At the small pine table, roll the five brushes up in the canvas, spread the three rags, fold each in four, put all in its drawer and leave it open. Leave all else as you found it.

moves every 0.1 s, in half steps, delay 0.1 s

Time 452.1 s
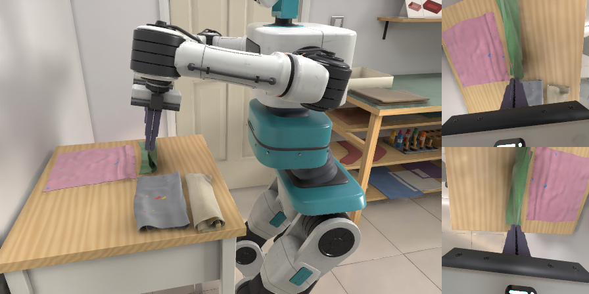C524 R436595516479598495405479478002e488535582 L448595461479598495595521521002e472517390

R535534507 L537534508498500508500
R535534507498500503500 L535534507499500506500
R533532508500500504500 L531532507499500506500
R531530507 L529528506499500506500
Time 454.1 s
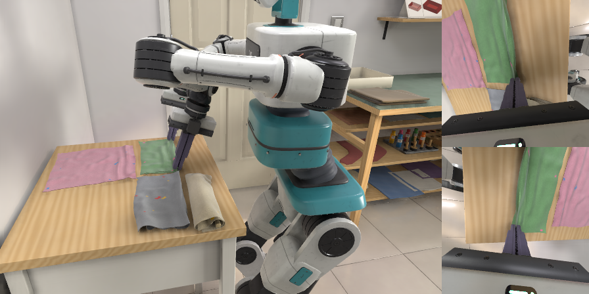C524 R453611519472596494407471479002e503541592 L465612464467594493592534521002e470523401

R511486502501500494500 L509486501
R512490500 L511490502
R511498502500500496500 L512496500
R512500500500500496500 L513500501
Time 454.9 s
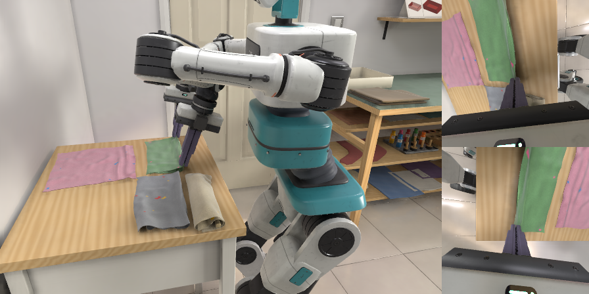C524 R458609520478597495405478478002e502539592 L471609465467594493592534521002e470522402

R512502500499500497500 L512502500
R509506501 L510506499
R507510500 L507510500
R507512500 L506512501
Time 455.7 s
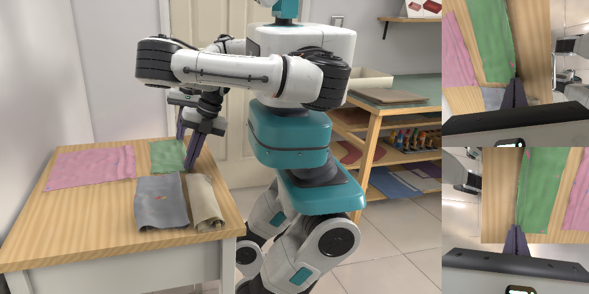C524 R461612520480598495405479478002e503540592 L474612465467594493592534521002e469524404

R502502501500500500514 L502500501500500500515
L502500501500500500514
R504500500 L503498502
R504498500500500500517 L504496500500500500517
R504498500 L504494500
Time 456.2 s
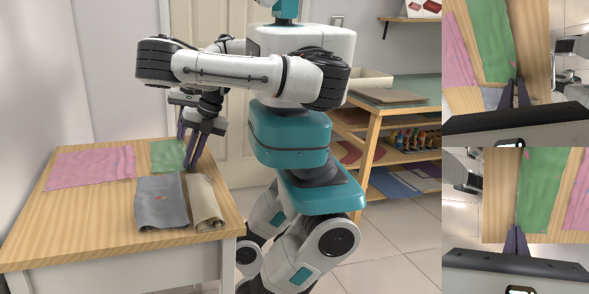C524 R462612520480598495405479478007e504540593 L474612465467594493592534521016e469524404

R503496499500500500504 L502494501500500500505
R503492499 L502492501
R500488500501500498500 L502490501
R499482502502500497500 L500482500500500496500
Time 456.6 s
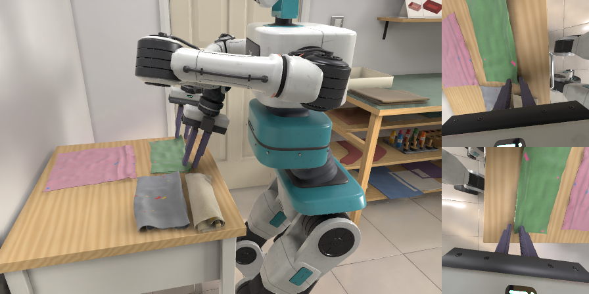C524 R463610520480598495405479478021e504540593 L475610465467594493592534521021e470523404

R498474499501500494503 L498476499502500489503
R498470499501500491500 L498470499503500488500
R498470499502500492500 L500470500503500488500
R497474501502500492500e484488492 L500474500503500488500
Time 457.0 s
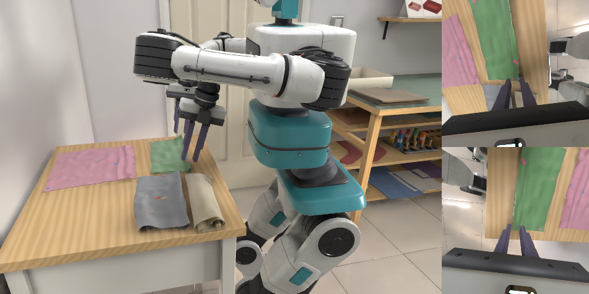C524 R462604520484599496404484478024e502538592 L475604465474596494594527521024e470521400

R494478499501500494503e485486493 L497478501502500489503
R484482495501500494500 L486482496502500489500
R475486492501500494500 L475486492502500489500
R455488485501500494500 L459488487502498492500
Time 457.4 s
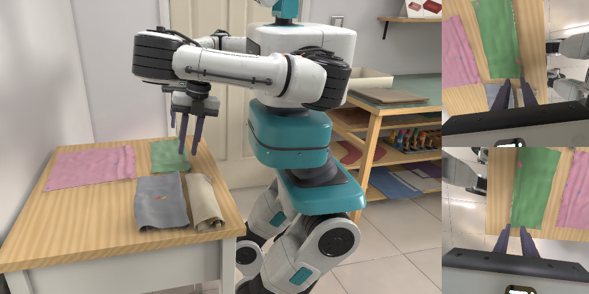C524 R460600519489599497403489478027e498536590 L473600464482598496596518521027e470520395

R437488481500498496504 L444488485502496492504
R423488477500496496500 L426488479502496492500e505500468
R412488472502496497500 L417490475502498492500e505502473
R404490470502498497500 L409490473502496492500e504506479
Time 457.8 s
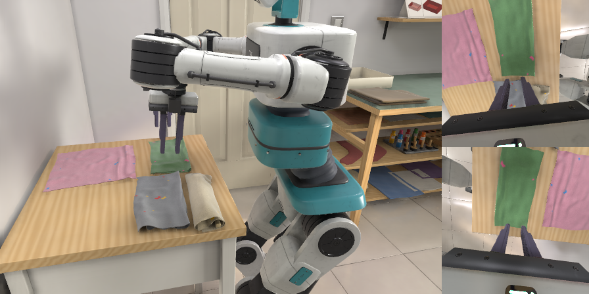C524 R445597515494600498403494476031e488536583 L459597460489599498596512524031e471521388

R399490469502498497503 L404490470502496492503e501508491
R398490468502496497500 L401490470501496494500
R398492468501496498500 L404492473501496494500
R401494470 L409492473502496497500
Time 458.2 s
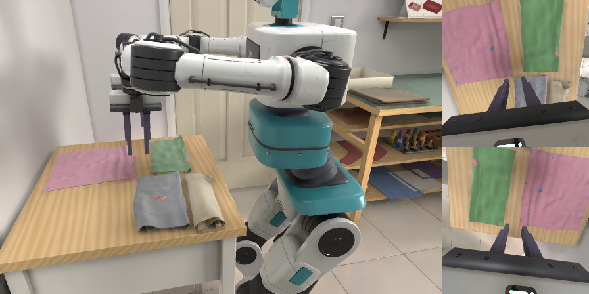C524 R423595507498600499404498474034e474535568 L438595454496600499596504527034e471522386

R409494473502498501500 L415494474502496497500
R421494476502496501500 L426496479
R434496481500498500504 L439496484499498497504
R452498487 L457496490
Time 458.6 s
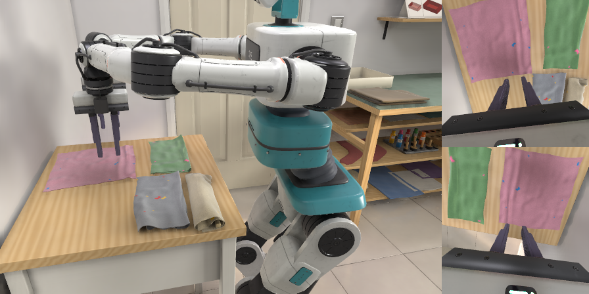C524 R405593501500600500404500472034e465533550 L421594448500600500596500529034e470525391

R467500492501498503500 L474498493
R483500497501498503497 L486500496
hold
hold
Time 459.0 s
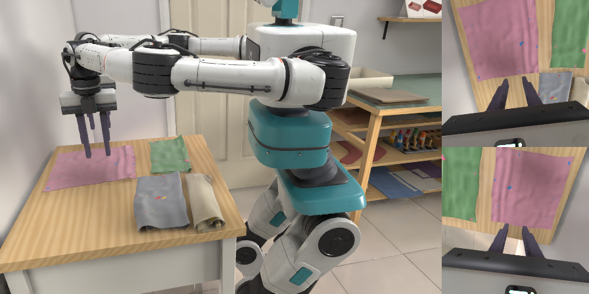C524 R399593500500600499404500471038e462532541 L415593447500600500596500529038e470526395

L500500500500498500500
R500500500
L500498500500500500503
hold
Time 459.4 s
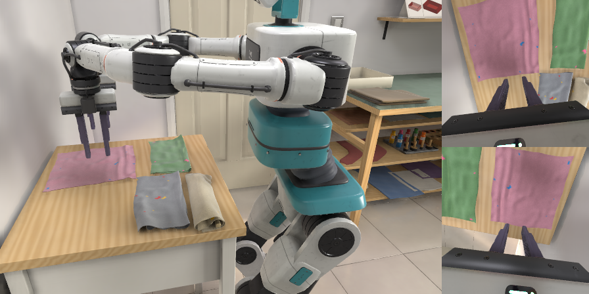C524 R399593500500600500404500471035e462532541 L415593447500600500595500530038e470526395

L500500500
hold
L500500500500500500494
R497506501 L497506501e502496501
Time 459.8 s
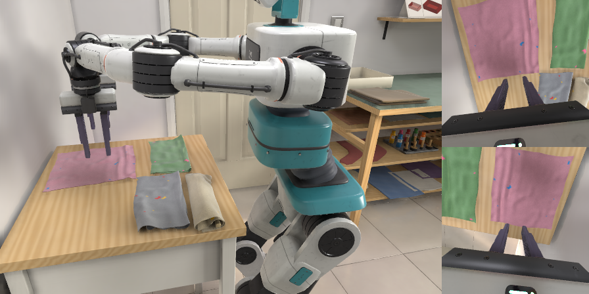C524 R399593500500600500404500471035e462532541 L415593447500600500595500530041e470526395

R493516500 L491518499
R488532500 L485532498500502500504
R481546500 L480546498
R480552502 L479552499
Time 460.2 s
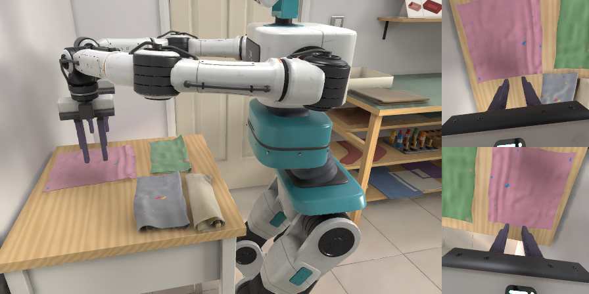C524 R398597500500600500404500471035e462534539 L414597447500600500596500529035e469527397

R483550501 L482550499
R486542501 L487542499
R491532499 L490532497
R496526500 L494526499
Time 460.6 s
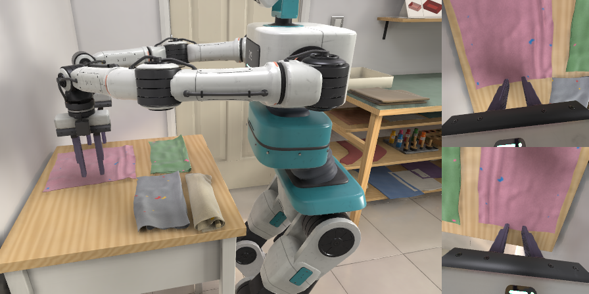C524 R394608500500600500404500471035e461539534 L410609446501600500596499529035e469534401

R497522498 L497522501
R498518499 L498518499500502500500
R499514502 L498514499
R500512500 L499512502
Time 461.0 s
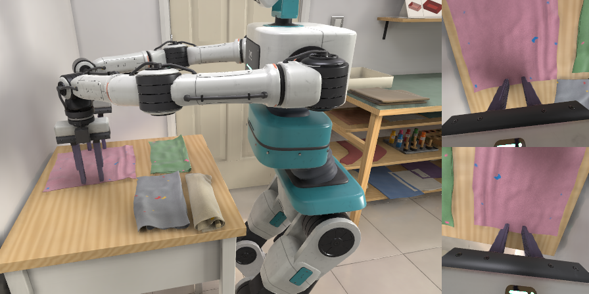C524 R393613500500600500404500471035e461541533 L409613446500600500596500529035e469537402

R500510500 L500508500
R500506500 L500506500
hold
hold
R500506500500500500495 L500506500500500500495
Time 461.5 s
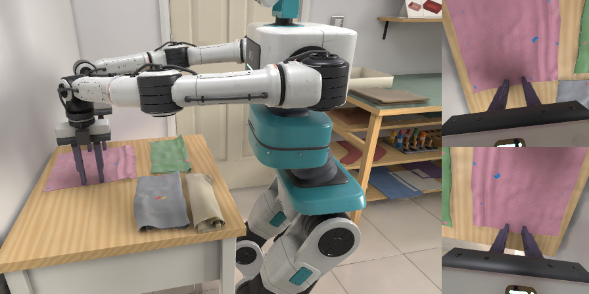C524 R393614500500600500404500471035e461542532 L409614446500600500596500528035e469538403

hold
hold
hold
hold
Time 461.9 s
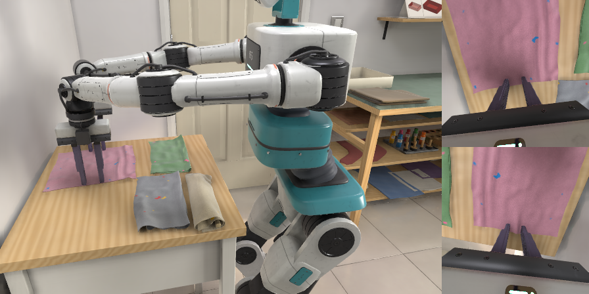C524 R393614500499600500404499471031e461542532 L409614446500600500596500528030e469537403

hold
R500506500500500500496 L500506500500500500496
hold
hold
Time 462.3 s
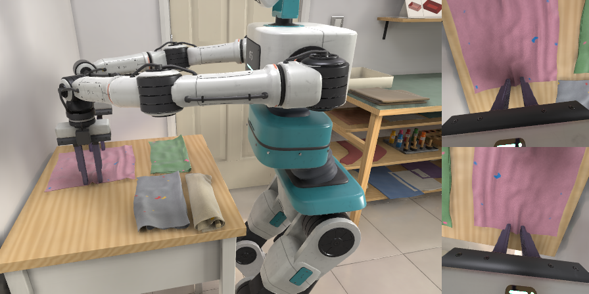C524 R393614500499600500404499471027e461542533 L409614446500600500596500528027e469537403

R500506500501500498495 L500506500500500500495
hold
hold
hold
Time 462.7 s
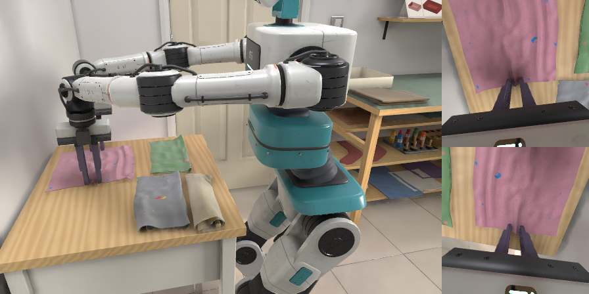C524 R393614500500600500404500471022e461541532 L409614446500600500596500528022e469537402

R500506500498500499495 L500506500500500500495
hold
hold
hold
R500506500500502500496 L498506499501500498496
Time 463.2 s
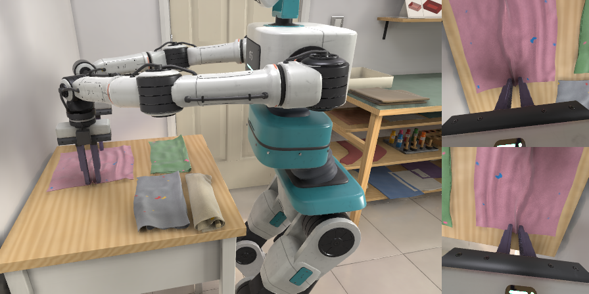C524 R393614500500600500404500471017e461542532 L409614446499600500596501528017e469537402

hold
R500506500500500500500
hold
R500506500500500500496 L501506498500500500496
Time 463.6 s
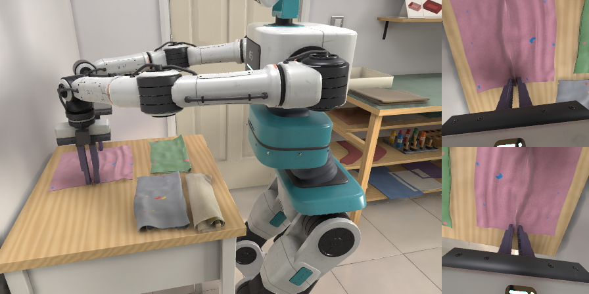C524 R393614500500600500404500472013e461542532 L409614446500600501596500528013e469538403

hold
hold
hold
R500506500501500498497 L500506500498500499497
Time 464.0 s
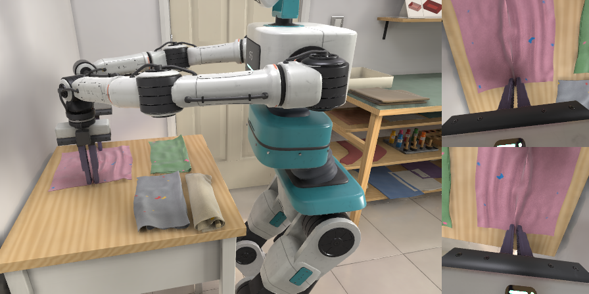C524 R393614500499600500404499472009e461542532 L409614446500600501596500528008e469538402

hold
R500506500498500499504 L500506500500500500505
hold
R500506500500500500495 L500506500500500500495
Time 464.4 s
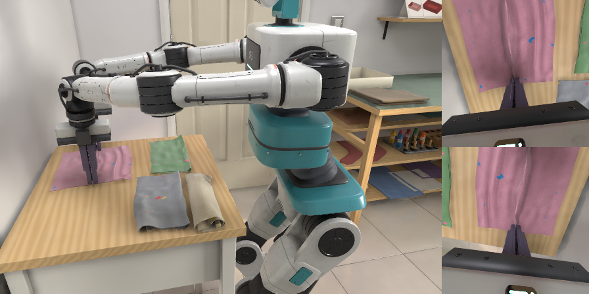C524 R393614500500600500404500472003e461542532 L409614446499600500596500528004e469538402

hold
hold
hold
hold
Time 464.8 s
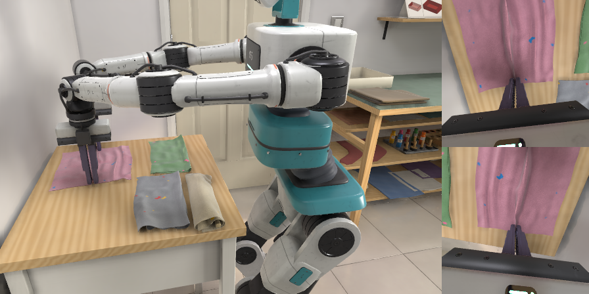C524 R393614500499600500404499471004e461542532 L409614446499600500596501528005e469537402

hold
hold
hold
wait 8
R502500501 L500500500
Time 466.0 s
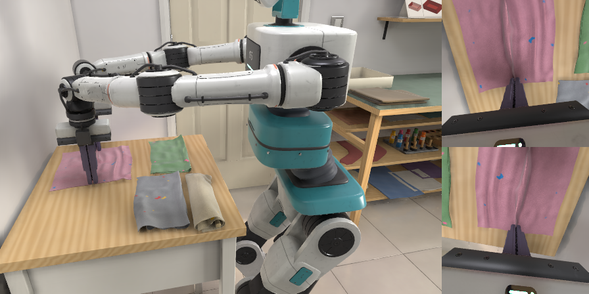C524 R393614500499600500404499471002e461542532 L409614446499600500596501528002e469537402

R502490501 L500490500
R502478501499500502500 L500476500499500502500e500480493
R502466501498500503500 L500466500e500472493
R501460503500502504500 L500462500500500504500
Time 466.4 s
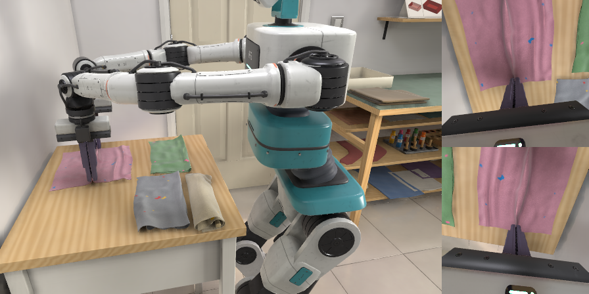C524 R393611500499600500404499471002e461540534 L409611446499600500596502528002e469536401

R499460502500502504500 L498462499500502504500
R500460500 L498460499
R499460502498500503500 L500458500498500503500
R500458504497502505500 L499458502497500505500
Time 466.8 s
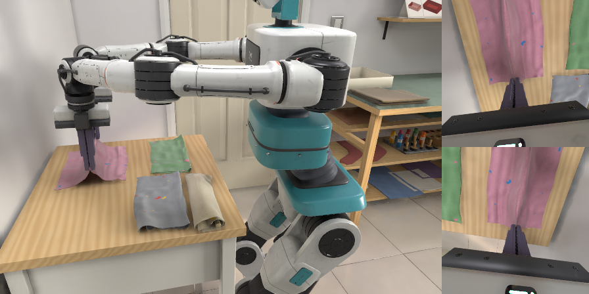C524 R393602500496600499404496472002e461537538 L408602446496600499596504527002e469530399

R501456503499502506500 L496456502499502506500
R499454502499502506500 L497456501499502506500
R499458502500502504500 L496456500499502506500
R501462503500502504500 L496462502499502506500
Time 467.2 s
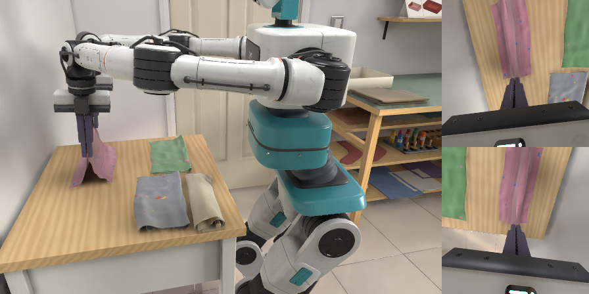C524 R393592501491600498404491474002e462533542 L408592446491600498596509526002e470525397

R501468503499502506500 L495466504499502506500
R498470503498502508500 L493472503499502506500
R498474503496504507500 L492476502499504506500
R497480505497504505500 L492478502498504508500
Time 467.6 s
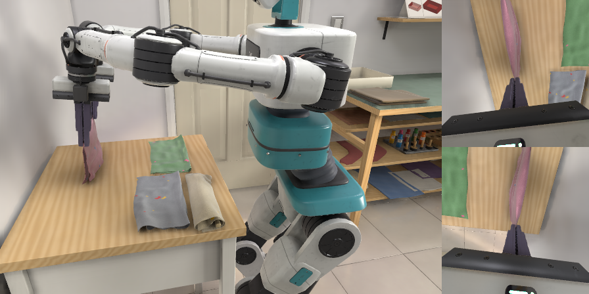C524 R393585502487599497404486475002e463530546 L407586447487599497596513525002e470521397

R498482503499504506500 L492480502498504508500
R498486503499502506500 L492486502e502482504
R498490503500502504500 L495490501498502503500e501490503
R499496502499502502500 Le500498500
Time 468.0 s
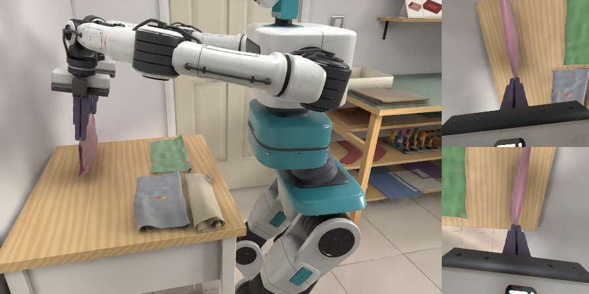C524 R392581503482598496404481478002e464528549 L405581447482598496596518522002e471518397

hold
hold
hold
hold
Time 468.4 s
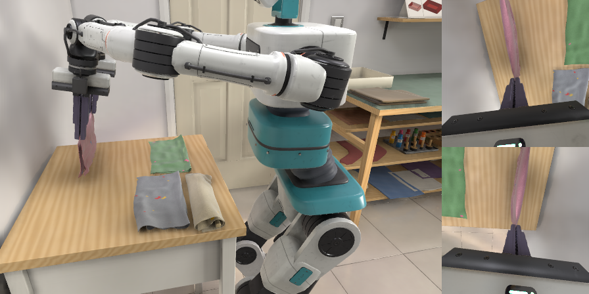C524 R392581503481598496404481479002e465528549 L405581448481598496596519521002e470518397

hold
hold
hold
hold
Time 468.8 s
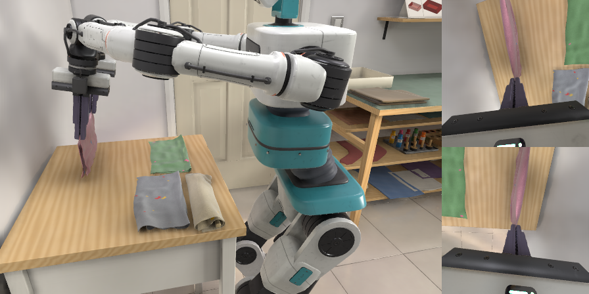C524 R392581503481598496404481479002e465528549 L405581448481598496596519521002e470518397

hold
hold
hold
hold
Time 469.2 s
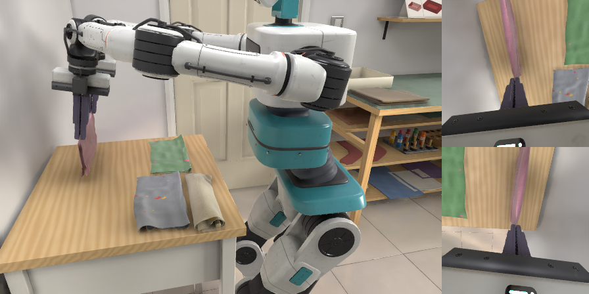C524 R392581503481598496404481479002e465528549 L405581448481598496596519521002e470518397

hold
hold
hold
hold
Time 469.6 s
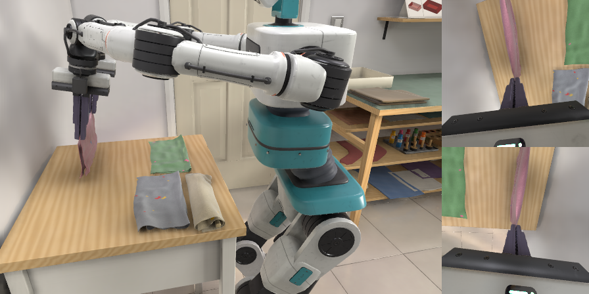C524 R392581503481598496404481479002e465528549 L405581448481598496596519521002e470518397

hold
R503508502501500503500 L503508502501500503500
R508518502499500506500 L508518502499500506500
R514528504497500510500 L512528503498500508500
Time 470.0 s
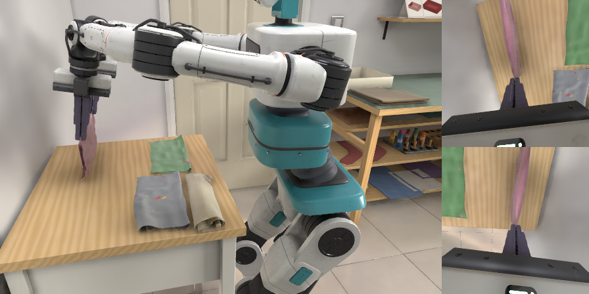C524 R393582503480598496404480479002e465528550 L405582448480598496595520521002e470518397

R520534505498500511500 L519532504498500511500
R526536507497500512500 L526534507497500512500
R533534508496500514500 L534534506496500514500
R539534509496500514500 L539534509498500515500e504498479
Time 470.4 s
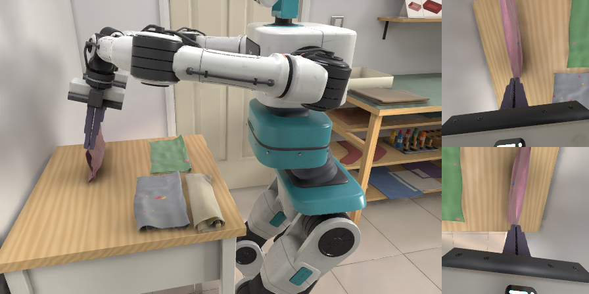C524 R398589504471595494407470479002e469533560 L410589449471596493593529521002e471520391

R543534510496500514500 L541534509498500515500e504496481
R541532509495500516500 L541532509496500514500
R540532508495500516500 L541530509495500516500
R539532509496500514500 L540530510497500517500
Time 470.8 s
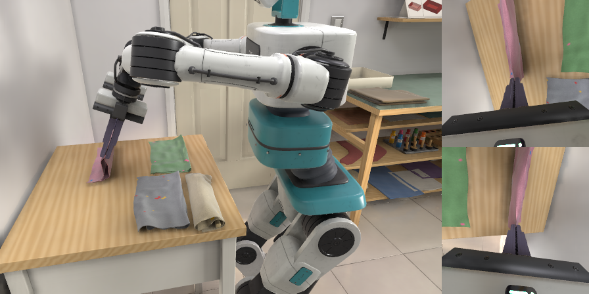C524 R407597506459591491411458480002e477537572 L419596451460591491589541520002e471520388

R539530509498500515500 L539530509497500517500
R537528508497500517500 L535528507496500514500
R535526507495500516500 L534526506496500514500
R533524508496500514500 L534524506496500514500
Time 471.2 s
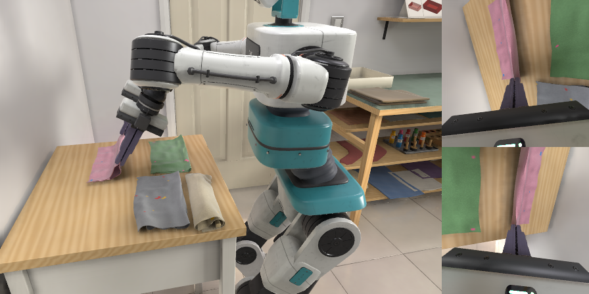C524 R415603508449585489417447482002e486541580 L427603453449585489583552519002e471521389

R531524507496500514500 L533524508495500516500
R529522506496500514500 L529522506495500516500e495508527
R528520508499500513500 L529520506496500514500e496508530
R523518505499500513500 L523518505497500512500
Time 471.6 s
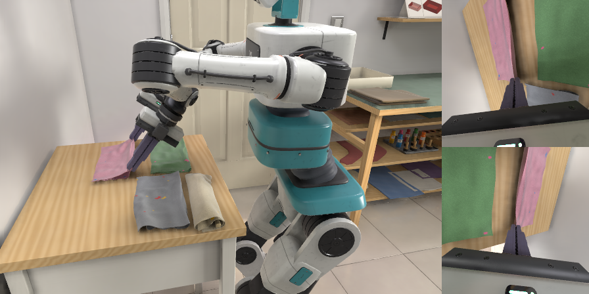C524 R421607509441579487422439483002e494545586 L434607454440579487577561517002e470524394

R519514504497500512500 L519516504497500510500
R515512502497500510500 L514512504497500510500
R512508503498500508500 L512508503498500511500
R509506501499498506500 L509506501
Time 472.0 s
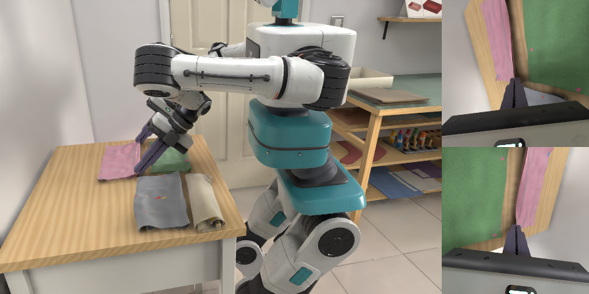C524 R426611510433573485429432484002e499547589 L438611455433573485571569516002e469527400

R504504500499500506500 L506504501500500504500
R502502501
L500500500499500502500
hold
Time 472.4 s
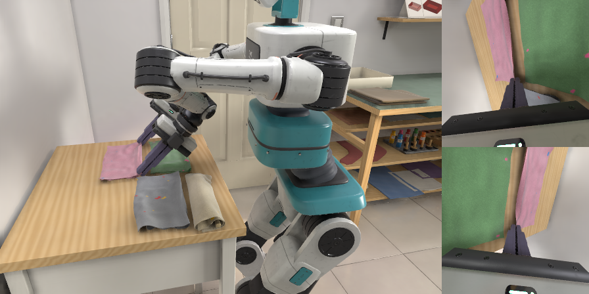C524 R427612510431571484431429485002e500548589 L440612455431571485569571516002e469528402

R500500500
R500500500500500500514 L500500500500500500515
R500500500500500500505 L500498500500500500505
R500498500500500500510 L498498499500500500510
R500496500 L498496499
R498494499500500500512 L502498501
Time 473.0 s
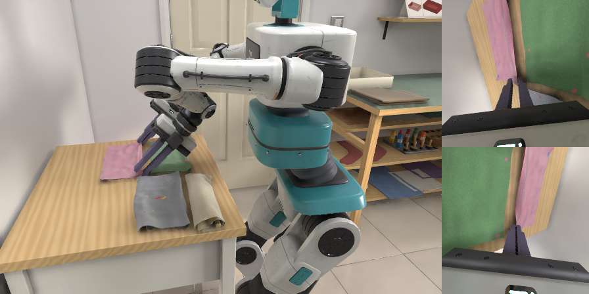C524 R427611510431571484431429485002e500548589 L439611455431570485569571515017e469528402

R498492499 L500494500
R500492500500500500507 L502492501500500500503
R503492502 L504492500
R508492502 L508492502
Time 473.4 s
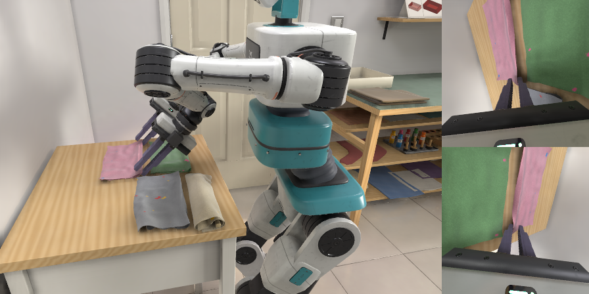C524 R427610510431571485431429485015e500548590 L439610455431571485569571515015e469527401

R512488503 L511490502501500498500
R514484504501500498504 L512484503499500497504
R514480504503500495500 L512480503500500496500
R512480503501500494500 L514478504501500494500
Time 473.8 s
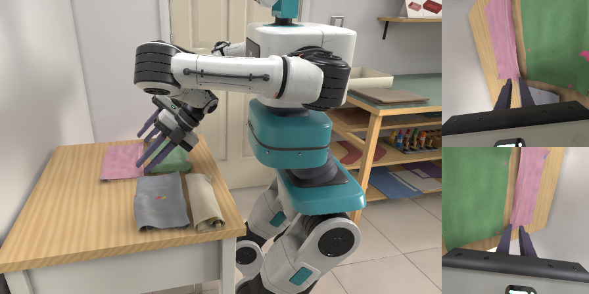C524 R429607511431571485430430485019e502546591 L441607456432571485570570515019e469526401

R509482501500500493500e497482501 L512480503501500494500
R504484500501500491503 L510484503502498492503
R498486499501502491500 L508486502504496493500
R496486495497506489500 L505486503507494492500
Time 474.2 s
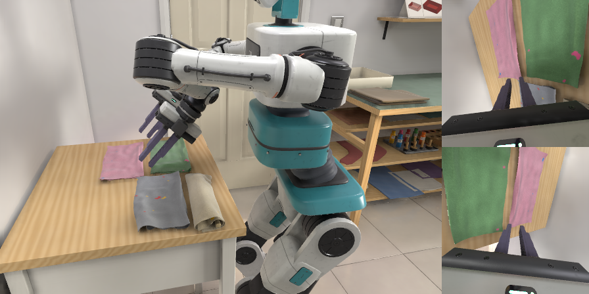C524 R431604511435574485427433484023e502543591 L444603457435574486573567516022e470523399

R494486491496510488500 L505486508510492492500
R490484489494512487504 L505486508510488492504
R487486490493514484500 L504488509512486491500e501494494
R487488490491516483500 L504488512514484492500
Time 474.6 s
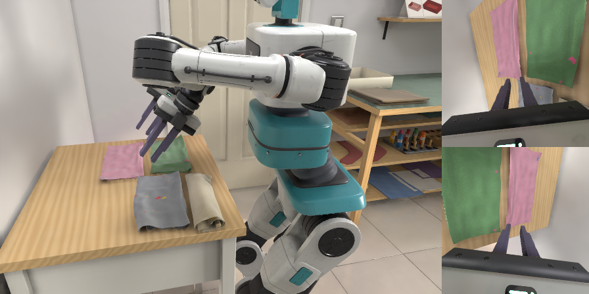C524 R430600510442580487420440491026e497541589 L445600458441580487576560526026e470522397

R488488486490520482500 L504486512515482490500
R484486483490522482504 L504486512516480489504
R483486482491524480500 L503488514516478489500
R483486482491526480500 L503488514517476491500
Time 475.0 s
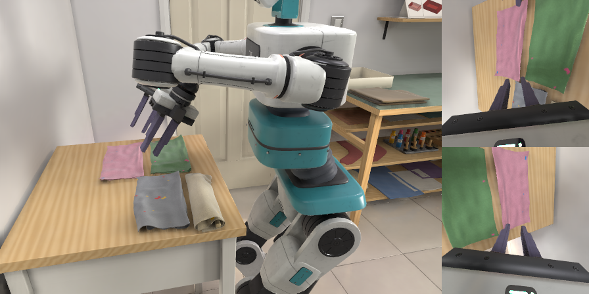C524 R427597507451587489413452507030e490540584 L446597461449585489575551542030e470522396

R481488481491528480500 L502488515517474491500
R479488480491528480503 L502488515516472489504
R479488480493530481500 L502488515516472489500
R482488480494532480500 L501488517516472489500
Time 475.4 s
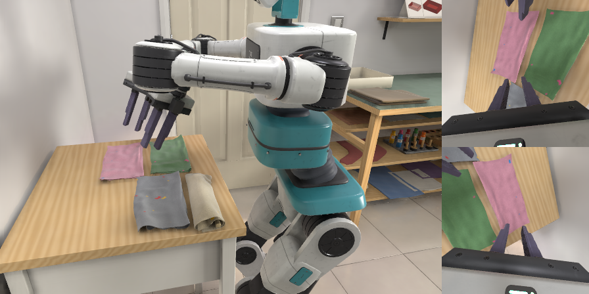C524 R423595503462592491410465526034e481539576 L447594463456589490569540560034e470524396

R480488479495532481500 L501490517516470489500
R479488480494532482504 L501490517513470489503
R479490480496532484500 L501490517513470489500
R479490480497532482500 L501490517513470489500
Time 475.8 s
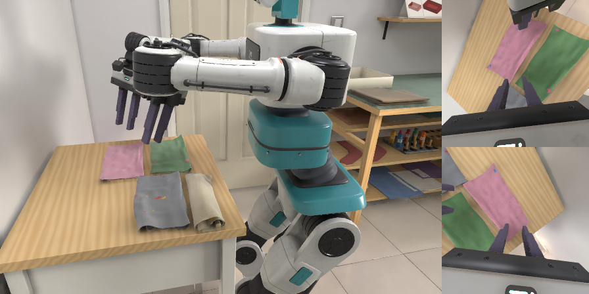C524 R418592498476597494416482552037e473538566 L447592467468594493554525580037e469526397

R480490479499532483500 L501490514511470490500
R481492481499530486500 L501492514509472489500e500496512
R483492482499530486500 L501492514509472489500e500496507
R483492482501528487503 L501492514510474492503
